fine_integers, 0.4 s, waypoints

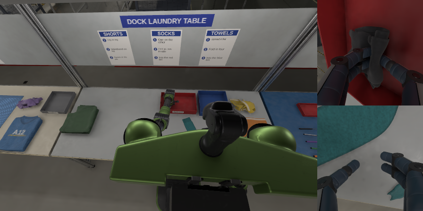R 300 -136 57, 17 -20 -97, 62 -74 26, 37, tips 0 -28 145, 12 26 146, -12 27 146. L 727 127 49, 55 0 -83, -83 0 -55, 8, tips 0 22 144, 12 -3 147, -12 -3 146. Base. Camera -109 122 1248, 55 8 -83, 8 -100 -5
30029,-13571,5674,27191,9867,1370,3712,0,-2757,14534,1151,2631,14632,-1151,2700,14631,72723,12747,4928,-18890,18910,-5708,772,0,2165,14362,1152,-317,14697,-1151,-318,14619,0,0,0

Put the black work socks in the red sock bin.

30042,-13568,5663,27188,9866,1365,3896,0,-2857,14534,1151,2731,14632,-1151,2780,14669,72688,12766,4888,-18885,18930,-5693,2007,0,2567,14414,1151,-1892,14601,-1152,-2044,14627,2,15,1
